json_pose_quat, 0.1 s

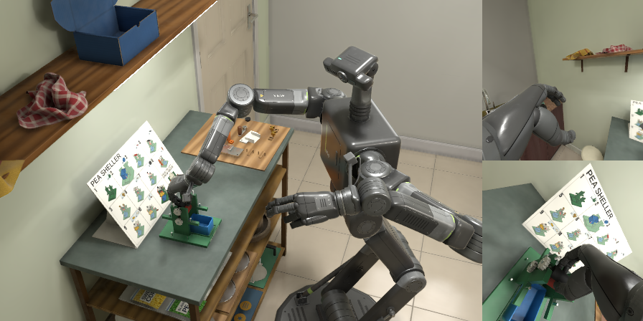R 578 -96 138, -12 -21 -97, 88 -48 0, 20, tips 15 28 124, 24 63 126, 7 63 125, -10 43 56, -22 42 51. L 335 420 507, 61 -45 -66, -80 -35 -50, 61, tips 15 -8 124, 24 -85 125, 6 -85 125, -10 -40 66, -21 -39 59. Base. Camera 557 1368 1382, -11 -80 -59, -99 16 -3
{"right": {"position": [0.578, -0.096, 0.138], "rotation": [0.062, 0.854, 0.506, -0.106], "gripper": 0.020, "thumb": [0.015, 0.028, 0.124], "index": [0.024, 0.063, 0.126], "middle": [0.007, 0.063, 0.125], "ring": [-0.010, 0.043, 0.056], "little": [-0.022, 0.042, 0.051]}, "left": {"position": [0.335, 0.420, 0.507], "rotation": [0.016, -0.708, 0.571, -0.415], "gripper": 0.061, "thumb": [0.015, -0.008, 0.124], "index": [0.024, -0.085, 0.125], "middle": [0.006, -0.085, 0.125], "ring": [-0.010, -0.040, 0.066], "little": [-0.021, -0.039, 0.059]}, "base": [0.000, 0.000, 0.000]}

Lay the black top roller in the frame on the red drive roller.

{"right": {"position": [0.577, -0.095, 0.126], "gripper": 0.005, "thumb": [0.017, 0.049, 0.117], "index": [0.022, 0.051, 0.121], "middle": [0.006, 0.053, 0.121], "ring": [-0.010, 0.044, 0.055]}, "left": {"position": [0.335, 0.421, 0.507], "gripper": 0.062, "little": [-0.021, -0.039, 0.060]}}
